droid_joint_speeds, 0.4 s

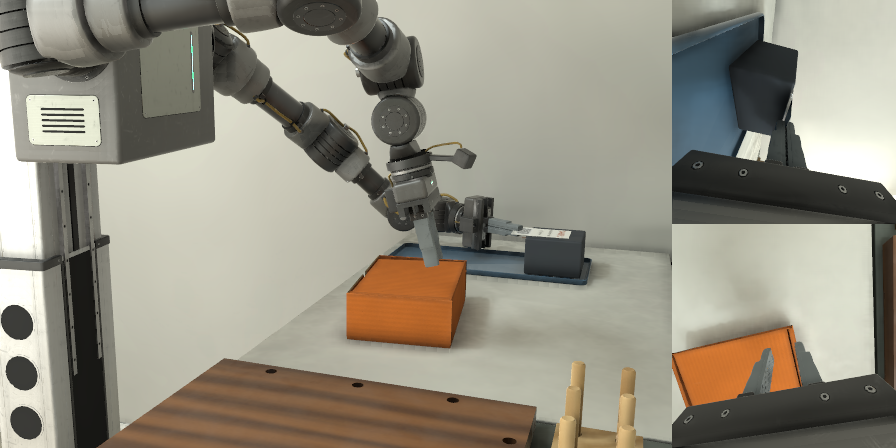R joints 100 3 -117 91 -64 -6 0, 567 -49 139, 26 -1 -97, -3 -100 0, 31. L joints 43 44 -85 39 42 39 0, 688 446 80, 84 -54 -3, 2 -1 100, 0. Torso joints 775. Base. Camera 679 -1144 410, -23 95 -20, 97 23 0

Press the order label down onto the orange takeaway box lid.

[0.00, 0.00, 0.00, 0.01, 0.00, 0.00, 0.01, 0.72, 0.06, 0.12, -0.09, 0.22, -0.02, -0.12, -0.02, 0.97, 0.000, 0.000, 0.000, 0.000]
